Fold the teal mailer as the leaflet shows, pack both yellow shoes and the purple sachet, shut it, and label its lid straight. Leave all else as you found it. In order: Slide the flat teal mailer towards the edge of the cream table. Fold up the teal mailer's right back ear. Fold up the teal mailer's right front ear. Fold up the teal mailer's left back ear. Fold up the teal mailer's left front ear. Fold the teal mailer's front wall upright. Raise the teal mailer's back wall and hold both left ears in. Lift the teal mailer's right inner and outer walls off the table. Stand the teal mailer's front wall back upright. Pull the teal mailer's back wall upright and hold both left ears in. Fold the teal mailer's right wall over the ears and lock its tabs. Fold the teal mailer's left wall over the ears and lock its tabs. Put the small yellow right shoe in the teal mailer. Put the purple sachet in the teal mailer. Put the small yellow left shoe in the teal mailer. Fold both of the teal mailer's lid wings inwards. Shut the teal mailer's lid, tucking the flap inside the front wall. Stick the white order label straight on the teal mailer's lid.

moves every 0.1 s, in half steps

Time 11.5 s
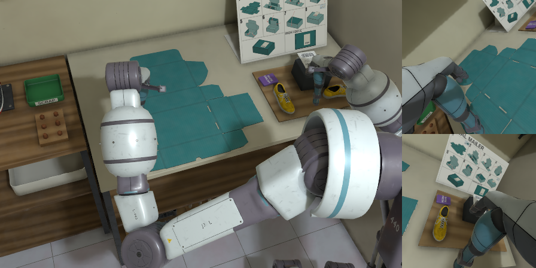C553 R616758502500600500502500600119t521486652i530630654m506630655e700773443 L466749466500600499497499400119t521513652i530370654m506370654e482754348

hold
B499501501
B497504503
B493508506
B489512508
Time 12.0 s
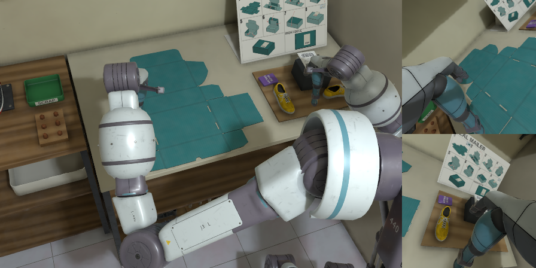C553 R613759501500600500501500600119t521486652i530630654m506630655e698773442 L464749464500600499498499400119t521513652i530370654m506370654e480754345

B486516511
B483520514
B480524517
B478526519
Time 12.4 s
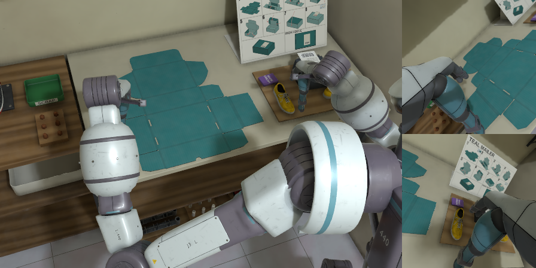C553 R599759493500600500497500600119t521486652i530630654m506630655e686773438 L451749450500600499502499400119t521513652i530370654m506370654e472754332

B476529521
B473531522
B471533524
B469535525
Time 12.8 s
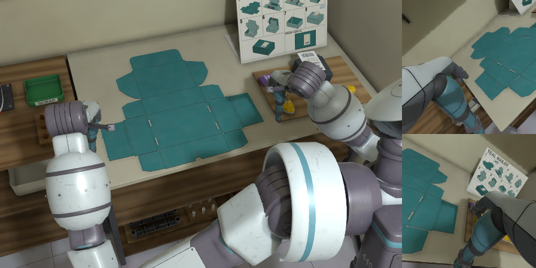C553 R576759479500600500491500600119t521486652i530630654m506630655e666773430 L431749427500600499509499400119t521513652i530370654m506370654e460754311

B468536526
B468537527
B467538527
B467538527
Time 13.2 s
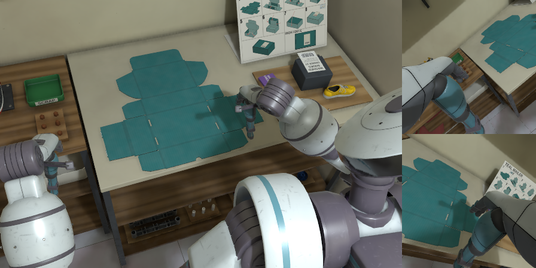C553 R549758460500600500483500598119t521486652i530630654m506630655e644773419 L410749397500600499517499401119t521513652i530370654m506370654e448754283

B468537527
B469536526
B470534525
B471533524
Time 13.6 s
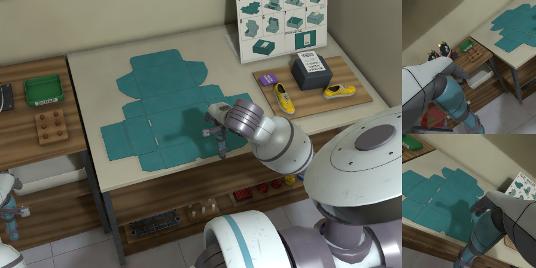C553 R525758440500600500475500597119t521486652i530630654m506630655e622773407 L391749366500600499525499403119t521513652i530370654m506370654e438754256

B473531523
B475529521
B478526518
B481522516
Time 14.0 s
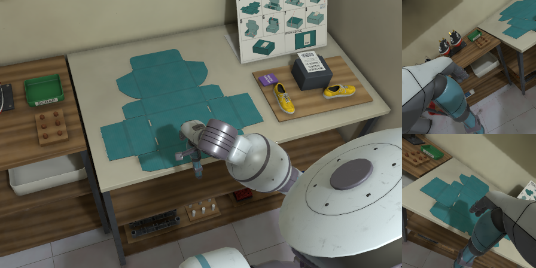C553 R507758422500600500469500595119t521486652i530630654m506630655e606773396 L377749339500600500531499405119t521513652i530370654m506370654e432754233

B484519514
B487515511
B490512508
B493508506
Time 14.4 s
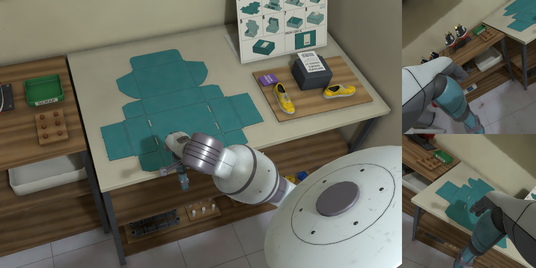C553 R498758413500600500466500594119t521486652i530630654m506630655e597773389 L372749326500600500534499406119t521513652i530370654m506370654e429754221

hold
hold
hold
hold
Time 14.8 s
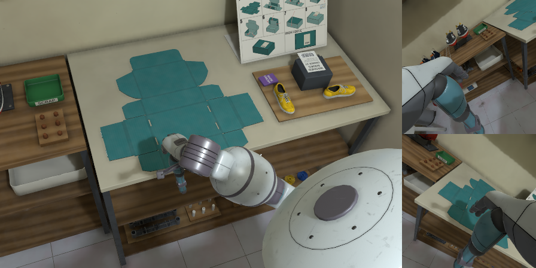C553 R496758412500600500465500594119t521486652i530630654m506630655e596773388 L371749323500600499535499406119t521513652i530370654m506370654e429754219

hold
hold
hold
hold
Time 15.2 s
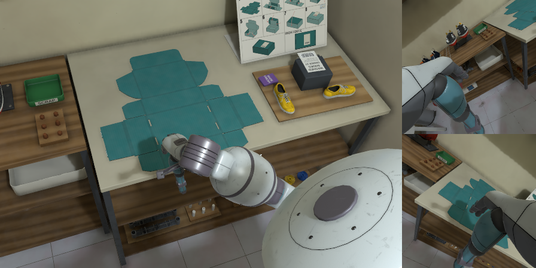C553 R496758411500600500465500594119t521486652i530630654m506630655e596773388 L370749323500600499535499406119t521513652i530370654m506370654e429754219

hold
R501502502
R499504507499498498500
R496512517500494494500e509486518
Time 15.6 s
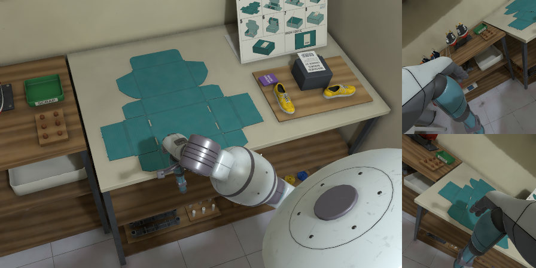C553 R496759412501600500464500593119t521486652i530630654m506630655e597773388 L371749323500600499535499406119t521513652i530370654m506370654e429754219

R496520527501490491500e516474530
R497526540499486487500e524468538
R499532552497484486500e528460543
R506534564496484484500e535450551
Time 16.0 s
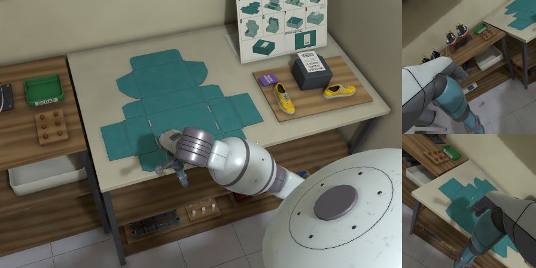C553 R496763419509600500457504590119t521486652i530630654m506630655e601766396 L371749323500600499535499406119t521513652i530370654m506370654e429754219

R515538576493484483500e543442554
R525538589491484484500e548436556
R537536604490486485500e553428557
R550532614488490487500e558422552
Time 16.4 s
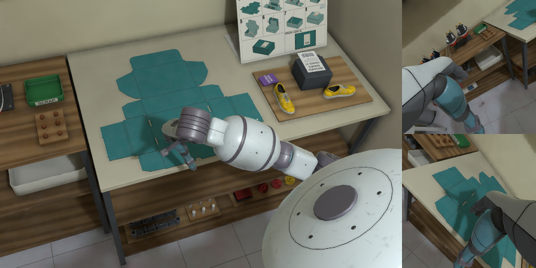C553 R501773438524597496447517583119t521486652i530630654m506630655e610752408 L370749323500600499535499406119t521513652i530370654m506370654e429754219

R562524622487494490500e562416548
R574516626487498494500e565412545
R584506630487502499500e567412538
R593496631488506503500e566414532
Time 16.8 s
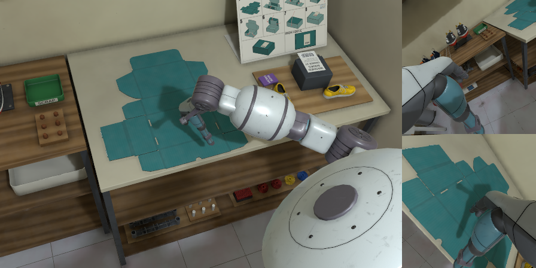C553 R514776461530595488446527580119t521486652i530630654m506630655e623733418 L370749323500600499535499406119t521513652i530370654m506370654e429754219

R598486627490510506500e563416524
R599478620492512507500e561422517
R599468613496514510500e558428511
R596468600496514512500e554438506
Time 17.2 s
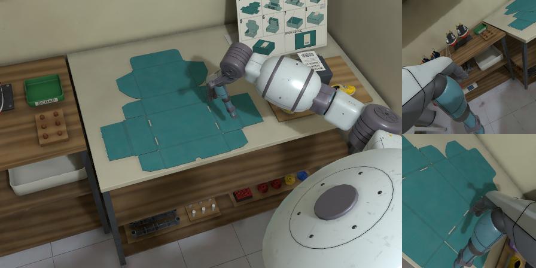C553 R538772490524594478452532582119t521486652i530630654m506630655e635716422 L371749323500600499535499406119t521513652i530370654m506370654e429754219

R589466587498514512500e546444503
R576466573500514511500e539454500
R562472557502512510500e533466497
R546480540503508507500e523476499
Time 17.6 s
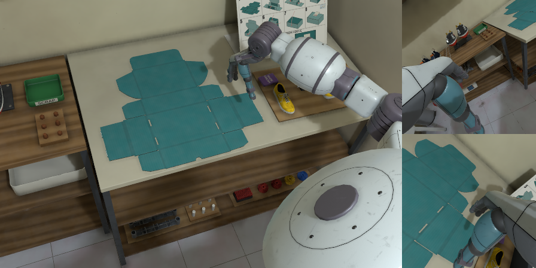C553 R554765506514596475458529586119t521486652i530630654m506630655e644706422 L371749323500600499535499406119t521513652i530370654m506370654e429754219

R527486524501504504500e514484499
R513494510
hold
hold
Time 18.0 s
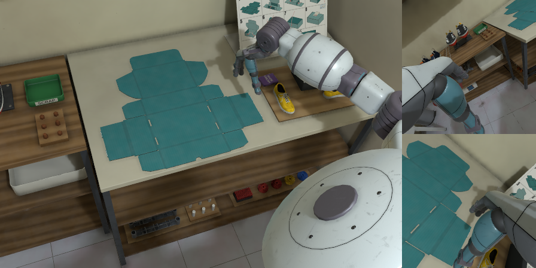C553 R558764509512596475459528587119t521486652i530630654m506630655e646704422 L370749323500600499535499406119t521513652i530370654m506370654e429754219

hold
R499512503 L522510549497500499500
R496526506 L544518601495502498500
R496538510 L553522623493502499500
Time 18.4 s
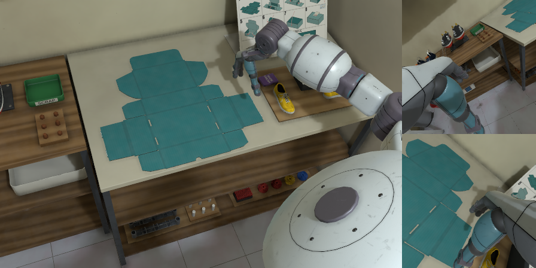C553 R557767510512596475459528587119t521486652i530630654m506630655e645705422 L377751336501600496534496406119t521514652i530370654m506370654e424751223

R498538512 L553524623495502498500
R499532507 L553522621496502500500
R498524505 L553520617497502499500e446466569
R497522503 L549518606497502499500e455474572
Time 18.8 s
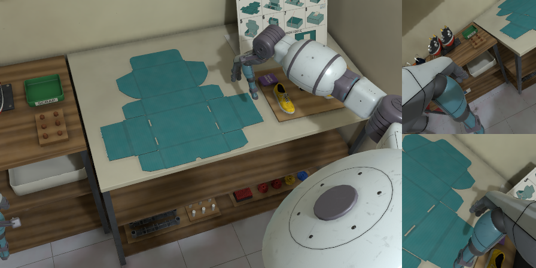C553 R557774512512596475459528587119t521486652i530630654m506630655e642708422 L388756362502600491533491406119t521514652i530370654m506370654e411743236

R499520503 L542518595497502499500e458466566
R499516503 L538516590499502498500e461468565
R501514502 L539516588499502498500e476492574
R501512502 L539516586499502496500e490518588
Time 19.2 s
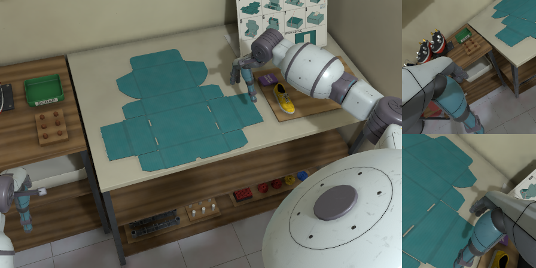C553 R556777512512596475459528587119t521486652i530630654m506630655e641710422 L396760380503599488531488406119t521514652i530370654m506370654e403737251

R499510503 L541516591499502496500e501532599
R500514500 L543520597497502499500e510540610
R500510500 L546520604496502500500
R500510500 L549520612496502500500
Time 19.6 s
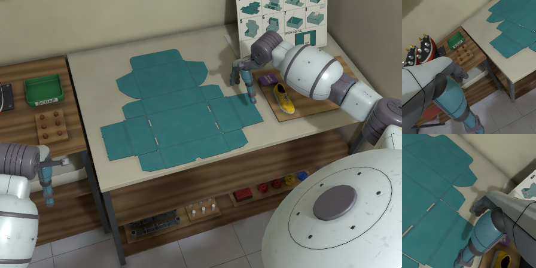C553 R556780512512596475459528587119t521486652i530630654m506630655e641711422 L406765402505599484530483406119t521514652i530370654m506370654e405745275

R500512500 L551522617497502499500
R500512500 L552522619497502499500
R500514500 L554524619495502498500
R500514500 L554522619495502498500
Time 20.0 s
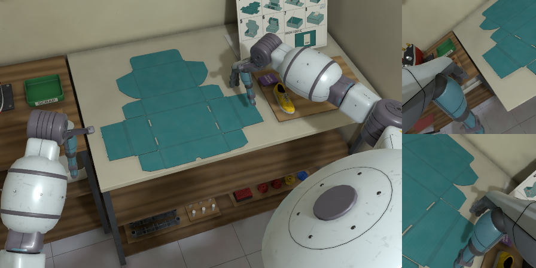C553 R556782512512596475459528587119t521486652i530630654m506630655e640712422 L418769427507598480528479406119t521514652i530370654m506370654e413750304

R500514500 L552522619496502500500
R500512500 L552524619496502500500
R500510500 L550524616497502499500
R500512500 L547526608497502499500
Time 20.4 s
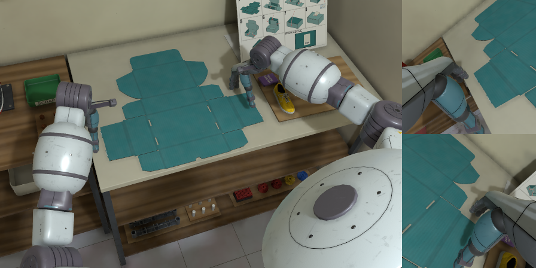C553 R556785512512596475459528587119t521486652i530630654m506630655e640714422 L428774449507597475527474407119t521514652i530370654m506370654e425749330

R500512500 L540530594498502501500
R499512498 L531536574498500501500
R499510498 L523540551500500500500
R499512498 L511544528
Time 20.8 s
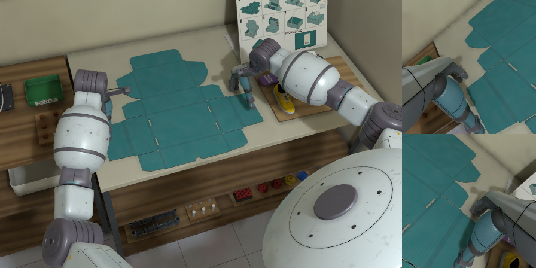C553 R556788512512596475459528587119t521486652i530630654m506630655e640715422 L436781467507596472525472408119t521514652i530370654m506370654e435745346

R500512500e498498501 L503548512
R500512500 L499550503
R500512500 L497544499
L499528498
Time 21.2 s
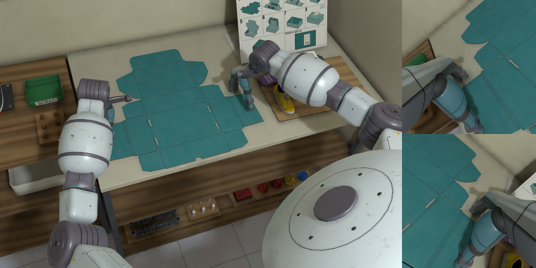C553 R556789513512596476459526587119t521486652i530630654m506629654e639715422 L436790468507596473526472407119t521514652i530370654m506370654e438748346

Rm500502500
hold
hold
R512504480m500503501 L511504485
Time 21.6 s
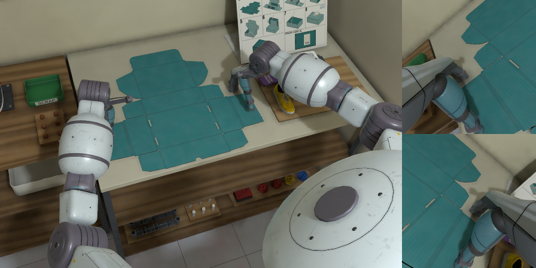C553 R556789512511597477459526587119t521486652i530630654m506629654e640715421 L436791468507596474526473407119t521514652i530370654m506370654e438749345

R523502461 L521502466m500499500
R520502436 L517502439
R508502417m500497501 L507502420
R500504408m501496501e552498479 L498502408e463522422
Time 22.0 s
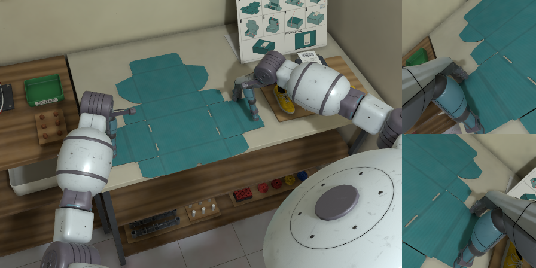C553 R559789498512597477459526587119t521486652i530630654m505633655e651715417 L439791454506597475526474407119t521514652i530370654m506369654e434755335

R497504406m501496500e548496479 L495502407
R498504408496500500500m501496500e544498480 L493502408m501502501
R499504412e539500480 L497502411
R501502422e534500482 L501502422m500502501
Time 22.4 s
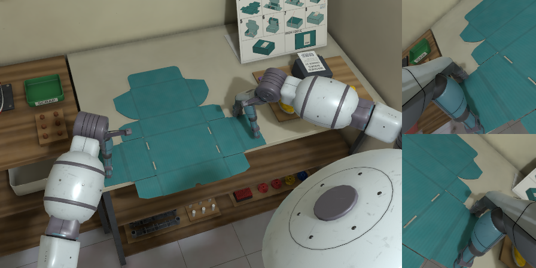C553 R559789479512597477459526587119t521486652i530630654m506630654e661715412 L438790435506597475526474407119t521514652i530370654m506369655e426759317

R504502434e528498484 L504504434
R508504449 L507504448
R510500466 L509500464
R502486495496502500500 L507482491
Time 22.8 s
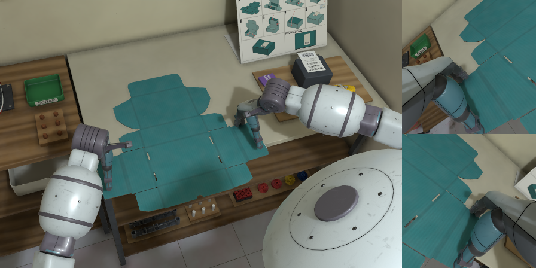C553 R560788469512596476459527587119t521486652i530630654m506629655e667715409 L440790425507596475526474407119t521514652i530370654m506370655e423760307

R492472523494504502500 L508464514
R483466533486514508500m500501500 L536464514497502499500
R481472527477526513500 L577478497m500499499
R478476522471536520500 L605486484497504499500
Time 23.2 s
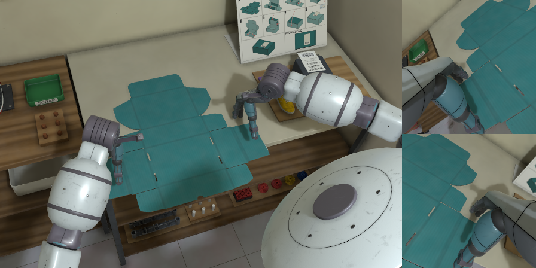C553 R556782474500593463469535588119t521486652i530630654m506630655e663714412 L451783427507596473525473407119t521514652i530370654m506370655e425760312

R480476519467544524500 L616490477496504500500
R481480518465546525500e487506505 L621492475
R480480521465546525500 L620492478497502499500
R482480524465548525500 L620494476497504499500
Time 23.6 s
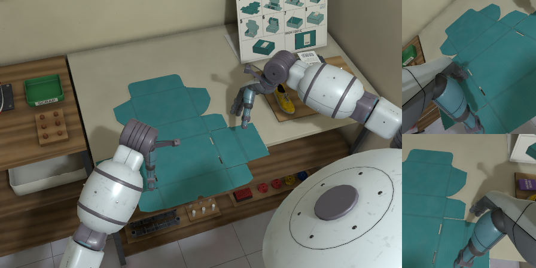C553 R551777477472580447488552585119t521486652i530630654m506630655e660716413 L474782422507596472523471407119t521514652i530370654m506370654e433766316

R485482523465548525500 L616494477497504499500
R487484522465546525500 L608498480
R490484523465546527500 L600502486497502499500
R490490523464546527500e507518491 L586508489e539514528
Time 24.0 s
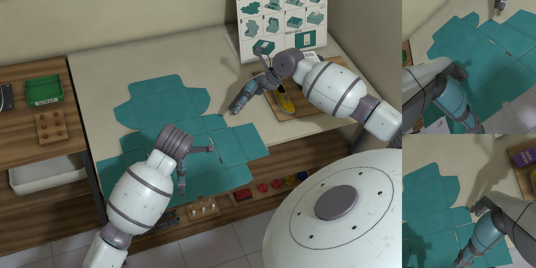C553 R546771483436553445505575566119t521486652i530630654m506630655e659720412 L500781417506595471521470407119t521514652i530370654m506370654e443771322

R493498520463546526500 L575512494497502499500
R494510517465546525500 L562518499
R496518512465546525500 L553522503
R497524510465548525500 L549524504
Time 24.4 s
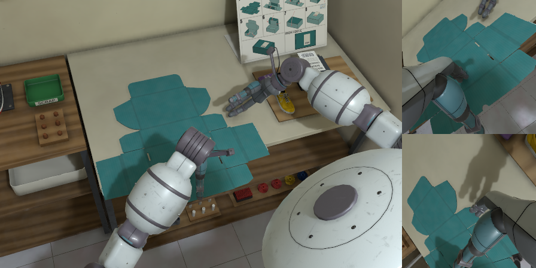C553 R543772487411525461508591540119t521486652i530630654m506630655e662726408 L513785417506595470520469407119t521514652i530370654m506370654e451774327

R499526509467544524500 L545522504
R501518504478526515500 L529514502
R503506501493510505500
hold
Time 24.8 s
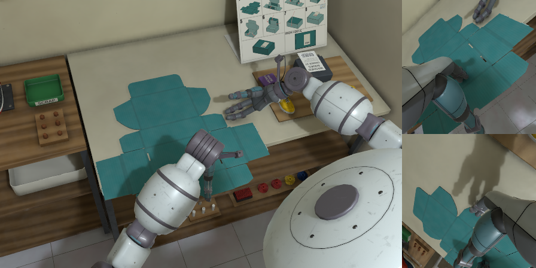C553 R543774489404512474505596527119t521486652i530630654m506630655e664731404 L518787417506595470520469407119t521514652i530370654m506370654e455775328

L497502499
hold
hold
R503500503 L510504503
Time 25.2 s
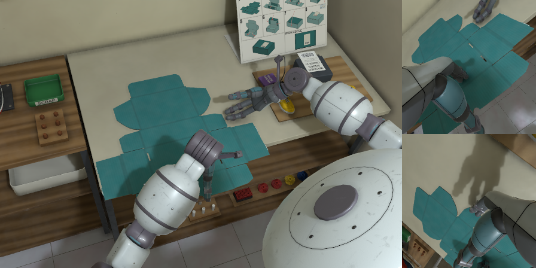C553 R543774489404512474505596527119t521486652i530630654m506630655e664731404 L518788417506595470520469407119t521514652i530370654m506370654e455776328

R508500503 L519508503
R510500504 L516514502
R510502504 L507518497
R510500504 L502522495
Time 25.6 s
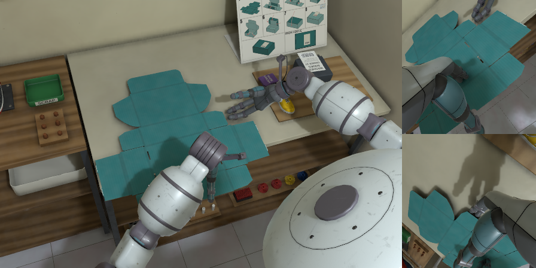C553 R545774490404512474505596528119t521486652i530630654m506630655e665731404 L520790418506595470520470407119t521514652i530370654m505370654e456776328

R508500503 L500522496m501500501
R505500502 L499514498
hold
hold
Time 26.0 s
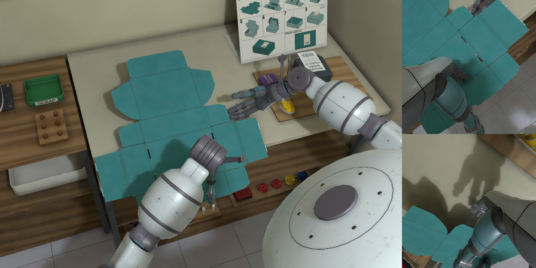C553 R547775490404512474505596528119t521486652i530630654m506630655e665731404 L520793417506595470520470407119t521514652i530370654m506370655e456777326

hold
R475500491
R450500483e486500508 Lm500499500
R439500477e483500511
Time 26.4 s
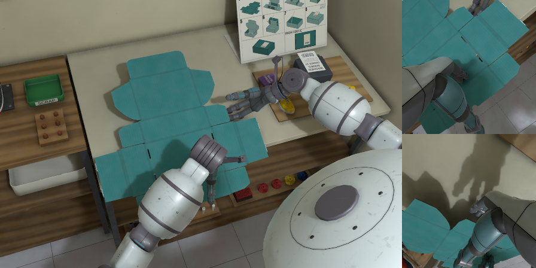C553 R541774488404512474505596527119t521486652i530630654m506630655e664731405 L521793417506595470520470407119t521514652i530370654m506371655e456777326

R447500480 L498500501
R467500487 L498484501497502499500m500498500
R488498496 L498468505496500500500
L494460517495498498500
